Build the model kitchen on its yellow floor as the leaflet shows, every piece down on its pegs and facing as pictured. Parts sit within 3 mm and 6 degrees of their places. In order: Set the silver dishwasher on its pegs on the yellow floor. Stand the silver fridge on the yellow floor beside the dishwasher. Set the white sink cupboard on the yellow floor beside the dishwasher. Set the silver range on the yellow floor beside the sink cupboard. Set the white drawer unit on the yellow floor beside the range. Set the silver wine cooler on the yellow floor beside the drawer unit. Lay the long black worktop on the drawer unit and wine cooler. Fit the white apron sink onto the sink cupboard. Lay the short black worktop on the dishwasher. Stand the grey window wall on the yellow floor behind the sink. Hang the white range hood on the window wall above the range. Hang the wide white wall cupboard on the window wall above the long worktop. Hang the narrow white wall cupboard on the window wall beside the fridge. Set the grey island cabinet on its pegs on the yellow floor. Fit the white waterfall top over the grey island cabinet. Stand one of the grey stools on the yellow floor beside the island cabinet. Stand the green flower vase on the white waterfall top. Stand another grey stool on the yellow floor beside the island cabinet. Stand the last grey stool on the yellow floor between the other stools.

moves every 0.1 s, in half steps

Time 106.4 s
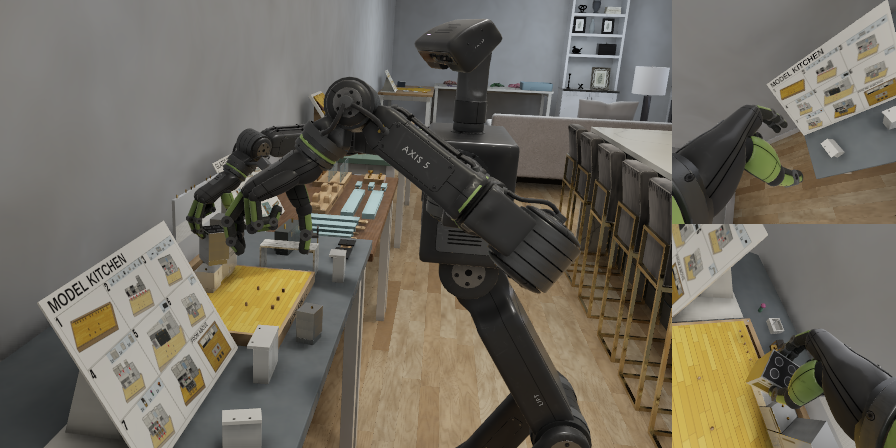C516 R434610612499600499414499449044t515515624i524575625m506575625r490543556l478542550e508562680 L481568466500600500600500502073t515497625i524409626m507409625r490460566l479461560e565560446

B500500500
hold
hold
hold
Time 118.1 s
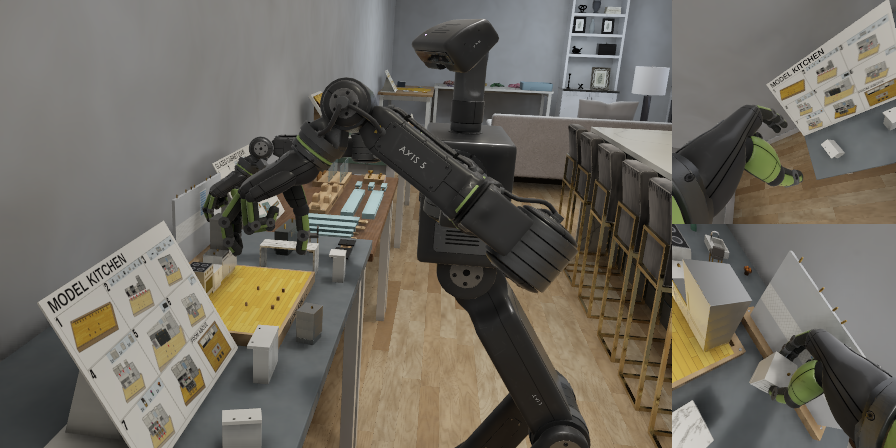C516 R429621682501600500406501466044t515516624i523576625m506576625r490542556l478542551e526569698 L480568466500600500600500502073t515497625i524409626m507409625r490460566l479461560e565560446

R502400501
R502398501
R502400497e493456495 Le497500500
R502414480500502500500e490460493
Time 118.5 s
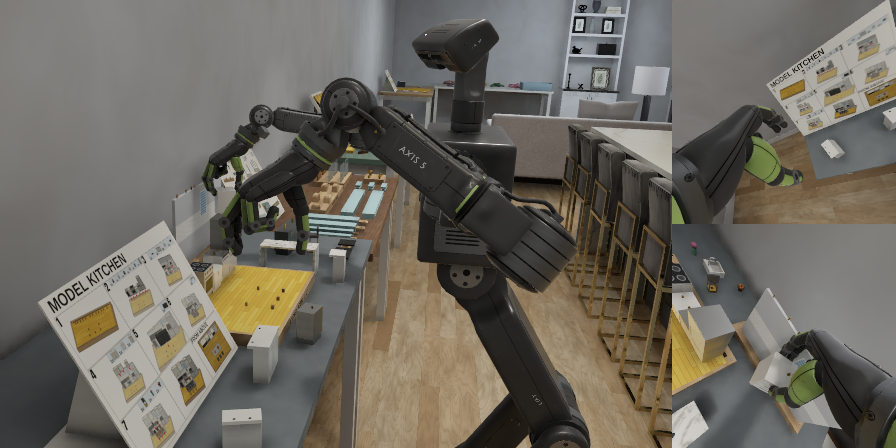C516 R429602682501600500406501467044t515516624i523576625m506576625r490542556l478542551e525561698 L480568466500600500600500502073t515497625i524409626m507409625r490460566l479461560e565560446

R500430458500506500500e491464492
R498452430500510500500
R495470406499514502500
R496490387498516499500
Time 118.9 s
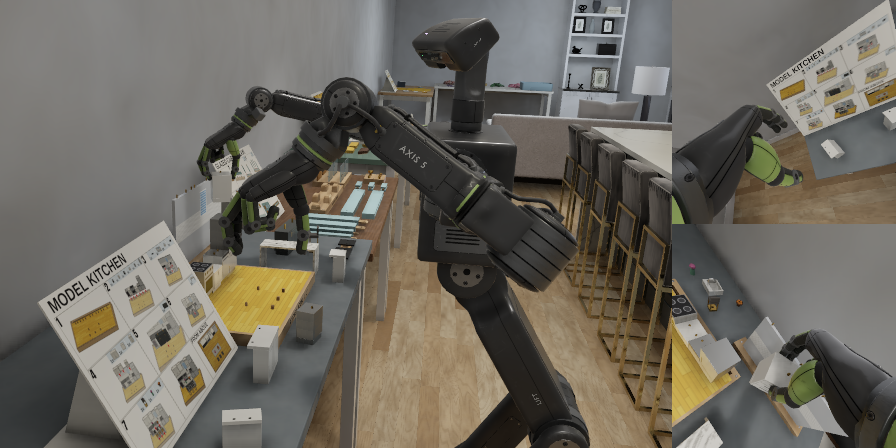C516 R428588667501600500404501474044t515516624i523576625m506576625r490542556l478542551e523555695 L480568466500600500600500502073t515497625i524409626m507409625r490460566l479461560e565560446

R494494376498518499500
R493496373499520502500e456480458
R494498372499520502500e453474448
R495498377500520500500
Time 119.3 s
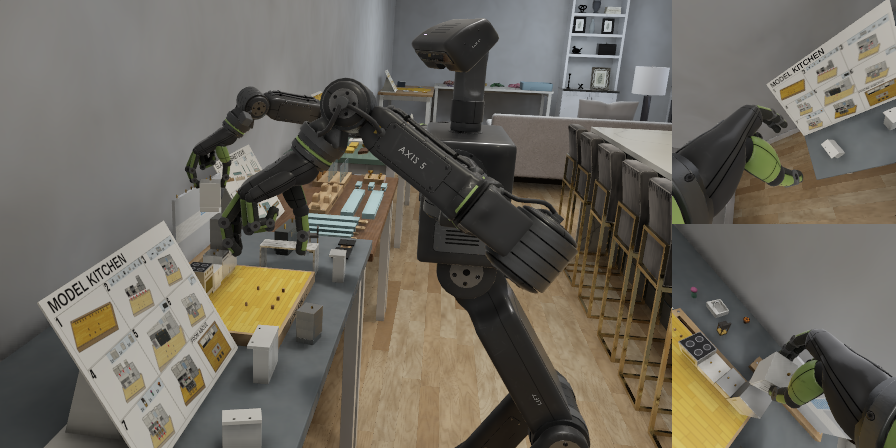C516 R426588639500600500401500488044t515516624i523576625m506576625r490542556l478542551e514550686 L480568466500600500600500502073t515497625i524409626m507409625r490460566l479461560e565560446

R495498377500520500500
R495496375497520500500
R493498373497520500500
R493498378500518500500e453482396
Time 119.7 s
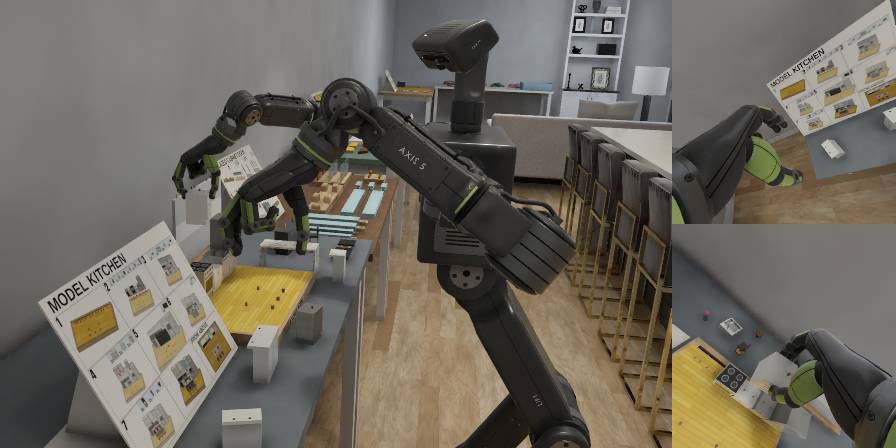C516 R425588615501600499400501501044t515516624i523576625m506576625r490542556l478542551e502548668 L480568466500600500600500502073t515497625i524409626m507409625r490460566l479461560e564561446

R495502384500518500500e459486394
R497516403500516500500e470500406
R498536426500512500500t500522495r500501499e480516427
R500556458e486526456
